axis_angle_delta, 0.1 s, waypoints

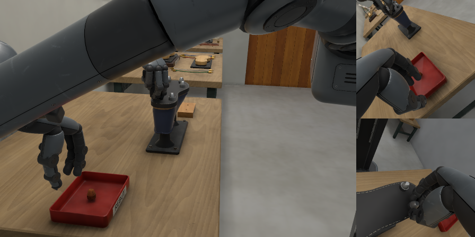R 527 43 175, -1 1 -100, -79 61 1, 9, tips 14 35 123, 25 63 125, 6 59 124, -13 42 57. L 512 451 135, -1 0 -100, -9 100 0, 30, tips 17 -24 123, 26 -70 125, 6 -70 125, -13 -40 67. Base. Camera 165 837 416, 33 -88 -34, -93 -35 2

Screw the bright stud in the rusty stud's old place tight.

right position: -0.3 -0.1 0.1; rotation: -0.01 0.01 -1.00 48.6; gripper: 0.1; thumb: 0.6 1.4 -0.5; index: -0.1 -0.9 -0.3; middle: 0.0 -0.6 -0.3; ring: 0.0 0.0 0.1
left position: 0.0 0.0 0.1; rotation: 0.90 -0.44 0.07 0.3; gripper: 3.0; thumb: 0.0 0.1 0.1; index: 0.0 0.0 0.0; middle: 0.0 0.0 0.0; ring: 0.0 0.0 0.0
base: 0.0 0.0 0.0
